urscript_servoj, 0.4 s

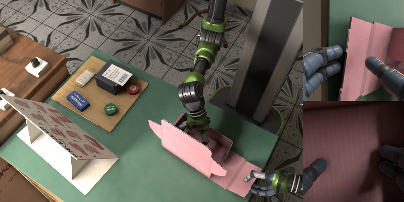R joints -19 6 99 31 -79 103, 542 -20 822, 30 -3 -95, 1 -100 4, 68, tips 0 -44 146, 12 42 147, -12 41 147. L joints 29 15 75 80 -105 77, 554 260 833, 25 -61 -75, 7 -77 64, 30, tips 0 24 145, 12 -23 147, -12 -23 146. Torso joints 610. Base. Camera 1061 255 1989, -41 -37 -83, -63 78 -4
servoj([-0.3319, 0.1129, 1.7224, 0.5487, -1.3718, 1.7945]) # right
rq_move(117) # right
set_thumb([0.000, -0.044, 0.146]) # right
set_index([0.012, 0.042, 0.147]) # right
set_middle([-0.012, 0.041, 0.147]) # right
servoj([0.5050, 0.2535, 1.3017, 1.3915, -1.8275, 1.3524]) # left
rq_move(195) # left
set_thumb([0.000, 0.024, 0.145]) # left
set_index([0.012, -0.023, 0.147]) # left
set_middle([-0.012, -0.023, 0.146]) # left
set_torso([0.610])
set_base([0.000, 0.000, 0.0000])

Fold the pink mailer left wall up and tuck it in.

servoj([-0.3361, 0.1130, 1.6867, 0.5417, -1.3513, 1.7805]) # right
rq_move(94) # right
set_thumb([0.000, -0.053, 0.146]) # right
set_middle([-0.012, 0.045, 0.148]) # right
servoj([0.4388, 0.2053, 1.4773, 1.3814, -1.7758, 1.4866]) # left
set_index([0.012, -0.022, 0.146]) # left
set_middle([-0.012, -0.024, 0.147]) # left
set_torso([0.609])
set_base([0.000, 0.000, 0.0002])
